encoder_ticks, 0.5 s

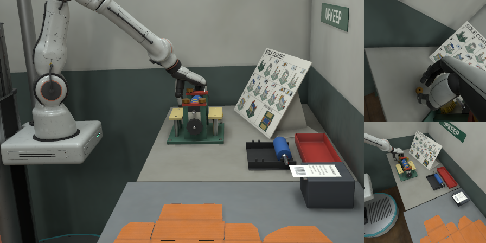R joints -23 7 125 21 15 -36, 546 246 49, 0 -1 -100, 85 53 -1, 33, tips 21 39 176, 34 94 178, 9 94 178, -14 57 94, -30 56 84. Torso joints 441. Base. Camera 669 -1569 532, -9 96 -28, 100 8 -5
1792,2132,3466,2286,2216,1642,33,21,39,176,34,94,178,9,94,178,-14,57,94,-30,56,84,441,0,0,2048

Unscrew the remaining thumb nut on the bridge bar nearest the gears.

1747,2096,3465,1791,2253,2248,33,21,39,177,34,93,179,9,94,178,-14,57,94,-30,56,85,441,0,0,2048
